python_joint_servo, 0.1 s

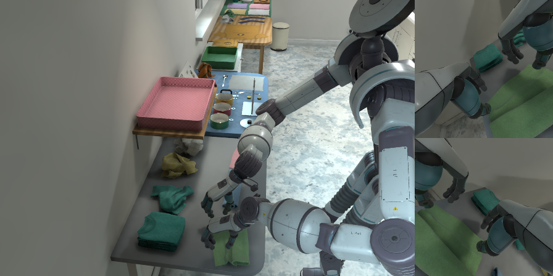R joints 62 8 -81 96 13 -78 65, 581 246 822, 3 0 -100, 94 33 3, 37, tips 21 30 154, 30 87 155, 5 87 155. L joints 24 73 -41 116 28 -46 55, 553 405 821, 3 1 -100, -100 2 -3, 37, tips 21 -29 153, 30 -86 154, 6 -87 154. Torso joints 535. Base. Camera 456 1285 1892, 13 -82 -56, -99 -15 -1
right.servo_j([1.075, 0.147, -1.417, 1.677, 0.229, -1.362, 1.139])
right.gripper.move(0.037)
right.move_thumb(0.021, 0.030, 0.154)
right.move_index(0.030, 0.087, 0.155)
right.move_middle(0.005, 0.087, 0.155)
left.servo_j([0.427, 1.267, -0.709, 2.026, 0.480, -0.795, 0.961])
left.gripper.move(0.037)
left.move_thumb(0.021, -0.029, 0.153)
left.move_index(0.030, -0.086, 0.154)
left.move_middle(0.006, -0.087, 0.154)
torso.move(0.535)
base.move(0.000, 0.000, 0.000)

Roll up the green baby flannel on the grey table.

right.servo_j([1.084, 0.149, -1.437, 1.649, 0.231, -1.314, 1.130])
right.move_thumb(0.021, 0.029, 0.154)
right.move_middle(0.005, 0.086, 0.155)
left.servo_j([0.411, 1.246, -0.703, 2.010, 0.436, -0.799, 0.994])
left.move_thumb(0.021, -0.030, 0.153)
left.move_index(0.030, -0.087, 0.155)
left.move_middle(0.006, -0.087, 0.155)
